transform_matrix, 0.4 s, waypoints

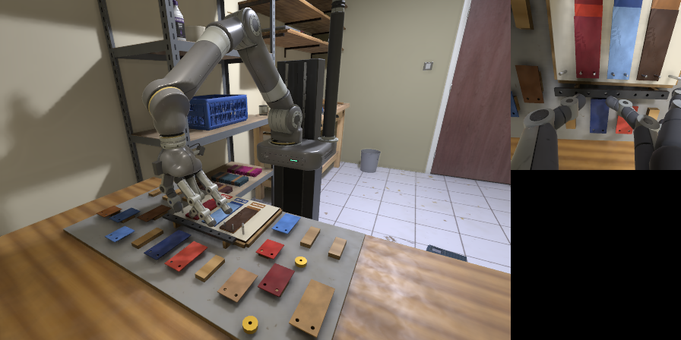R 629 -25 87, -2 0 -100, -1 100 0, 34, tips 0 -30 176, 30 125 157, 0 28 178, -30 123 158. Base. Camera 1014 457 408, -79 -51 -35, -53 85 -3
matrix: -1.000 -0.005 -0.025 0.629 -0.005 1.000 0.001 -0.025 0.025 0.001 -1.000 0.087; gripper: 0.034; thumb: 0.000 -0.030 0.176; index: 0.030 0.125 0.157; middle: 0.000 0.028 0.178; ring: -0.030 0.123 0.158
base: 0.000 0.000 0.000

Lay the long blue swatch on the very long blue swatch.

matrix: -1.000 -0.005 0.001 0.703 -0.005 1.000 -0.004 -0.009 0.000 -0.004 -1.000 0.069; gripper: 0.035; thumb: 0.000 -0.031 0.176; index: 0.030 0.126 0.157; middle: 0.000 0.028 0.177; ring: -0.030 0.125 0.156
